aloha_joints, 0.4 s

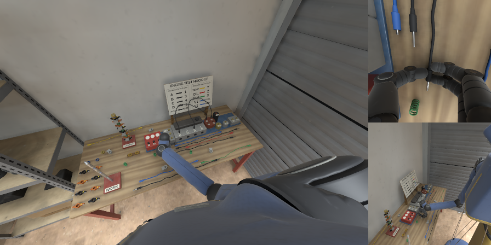R joints 10 3 -32 88 54 -99 158, 649 -60 5, 0 -1 -100, -100 1 0, 5, tips 0 -15 157, 15 11 159, -15 13 159. Torso joints 926. Base. Camera 129 -28 1011, 62 -22 -75, -33 -94 0
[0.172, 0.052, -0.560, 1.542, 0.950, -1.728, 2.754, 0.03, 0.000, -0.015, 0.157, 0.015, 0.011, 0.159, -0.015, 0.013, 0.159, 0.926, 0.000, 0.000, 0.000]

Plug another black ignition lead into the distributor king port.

[0.295, 0.228, -0.773, 1.743, 0.844, -1.963, 2.791, 0.00, 0.000, -0.001, 0.149, 0.015, 0.000, 0.153, -0.015, 0.001, 0.152, 0.926, 0.000, 0.000, 0.000]
